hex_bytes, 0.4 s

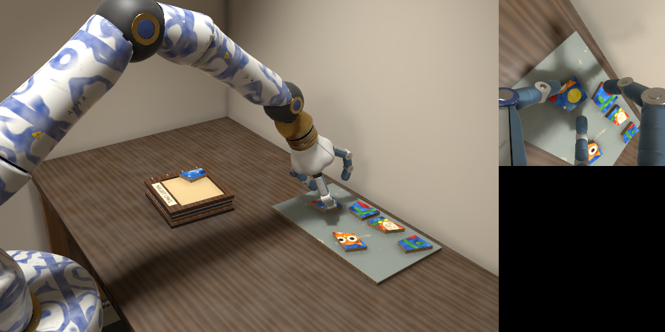R 177 543 936, 45 86 25, 78 -24 -58, 63, tips 0 -39 141, 35 20 142, -34 19 142. Base. Camera 596, 1 46 89, 100 -1 0

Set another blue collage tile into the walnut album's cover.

80980D82A8008008008E2800800800800800800800800800800800800
